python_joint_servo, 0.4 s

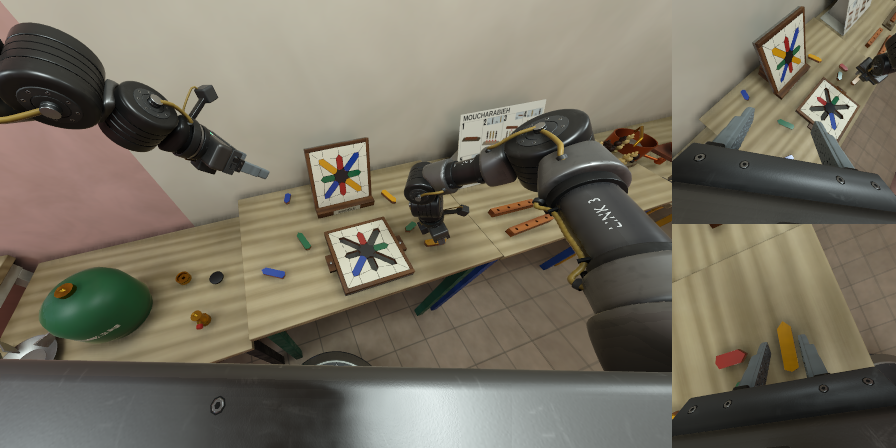R joints 90 16 -136 83 -70 -10 60, 553 -341 848, 9 -49 -87, -98 -18 0, 40. L joints 118 51 -109 126 -49 -6 -56, 535 202 1156, 47 -43 -77, -67 -74 0, 80. Torso joints 799. Base. Head 1 53. Camera 124 1 1486, 60 1 -80, 2 -100 0
right.servo_j([1.570, 0.272, -2.373, 1.447, -1.219, -0.182, 1.052])
right.gripper.move(0.040)
left.servo_j([2.059, 0.899, -1.898, 2.203, -0.853, -0.103, -0.982])
left.gripper.move(0.080)
torso.move(0.799)
base.move(0.000, 0.000, 0.000)
head.move(0.017, 0.933)

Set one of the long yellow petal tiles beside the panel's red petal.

right.servo_j([1.532, 0.275, -2.364, 1.394, -1.210, -0.191, 1.023])
left.servo_j([2.056, 0.897, -1.900, 2.203, -0.851, -0.107, -0.983])
torso.move(0.801)
